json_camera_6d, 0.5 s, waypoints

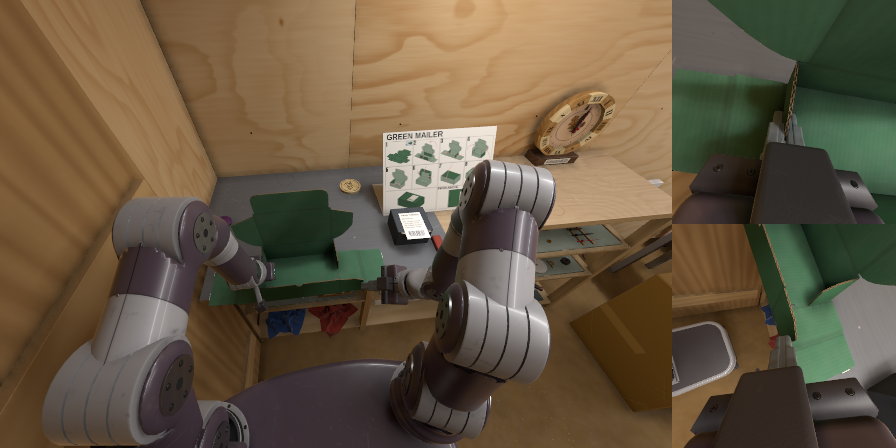R 90 176 723, -61 22 76, 4 -95 31, 0. L -223 151 793, -6 17 98, 99 -8 8, 6. Base. Camera 1613, 0 -67 -74
{"right": {"position": [0.090, 0.176, 0.723], "rotation": [-0.793, -0.218, -0.569, 0.042, -0.951, 0.305], "gripper": 0.000}, "left": {"position": [-0.223, 0.151, 0.793], "rotation": [-0.096, -0.981, 0.166, 0.993, -0.084, 0.080], "gripper": 0.006}, "base": [0.000, 0.000, 0.000]}

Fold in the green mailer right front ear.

{"right": {"position": [0.031, 0.140, 0.760], "rotation": [-0.769, -0.582, -0.265, 0.438, -0.781, 0.445], "gripper": 0.000}, "left": {"position": [-0.223, 0.153, 0.795], "rotation": [-0.097, -0.983, 0.155, 0.993, -0.085, 0.078], "gripper": 0.000}, "base": [0.000, 0.000, 0.000]}
